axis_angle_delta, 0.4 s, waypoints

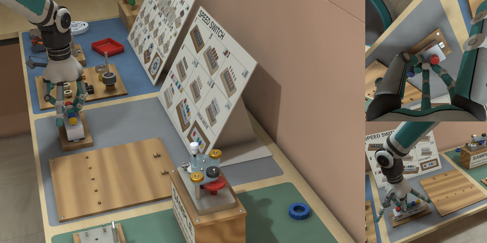R 511 457 872, 0 0 -100, 100 -8 0, 27, tips 0 -21 147, 113 -37 129, 13 17 146, -13 17 147, -111 -36 131. Camera 335 -1027 1642, 28 82 -50, 93 -35 -6

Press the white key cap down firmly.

gripper: 0.3; thumb: 0.0 0.8 0.0; index: 0.0 0.0 0.0; middle: -0.5 -0.6 0.0; ring: 0.5 -0.7 0.0; little: -0.2 -0.1 -0.2
